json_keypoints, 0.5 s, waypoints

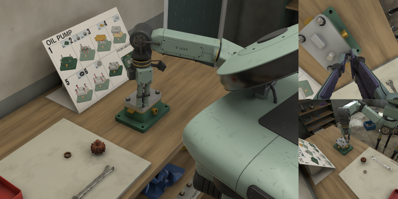R 644 -88 108, 0 0 -100, -92 39 0, 11. Base. Camera -154 598 848, 61 -55 -57, -67 -75 1
{"arm": {"points": [644.0, -88.4, 228.0, 658.0, -93.9, 107.9, 629.6, -81.9, 108.1]}, "base": [0.0, 0.0, 0.000]}

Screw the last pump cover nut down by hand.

{"arm": {"points": [644.0, -88.4, 228.0, 662.7, -96.0, 107.9, 625.0, -79.7, 108.1]}, "base": [-0.1, 0.0, 0.000]}
